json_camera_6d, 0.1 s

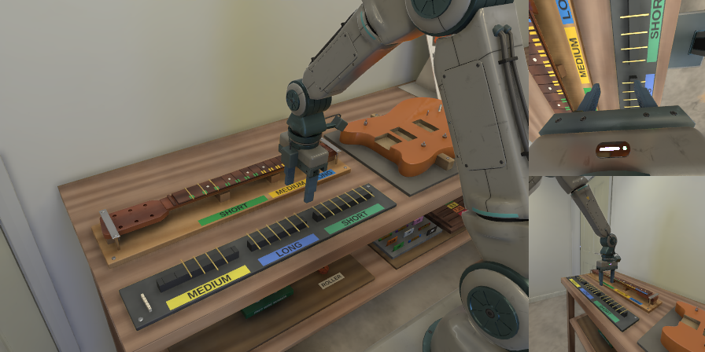R 77 27 942, -4 80 59, 54 51 -66, 61. Base. Camera 650, 3 -81 -59
{"arm": {"position": [0.077, 0.027, 0.942], "rotation": [0.838, -0.300, 0.456, 0.544, 0.515, -0.662], "gripper": 0.061}, "base": [0.000, 0.000, 0.000]}

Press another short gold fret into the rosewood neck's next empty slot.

{"arm": {"position": [0.114, 0.043, 0.944], "rotation": [0.838, -0.302, 0.454, 0.544, 0.512, -0.664], "gripper": 0.061}, "base": [0.000, 0.000, 0.000]}
